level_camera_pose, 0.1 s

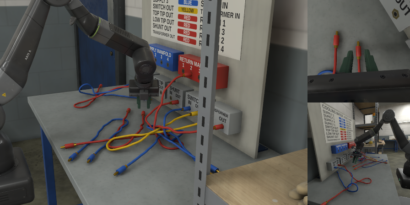R -36 449 1321, -2 87 50, 100 0 4, 25. Base. Camera 498, 0 31 95, 100 -1 0
R491612580498587550600500504025 B500500500

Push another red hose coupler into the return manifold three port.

R491613580498586550600500504025
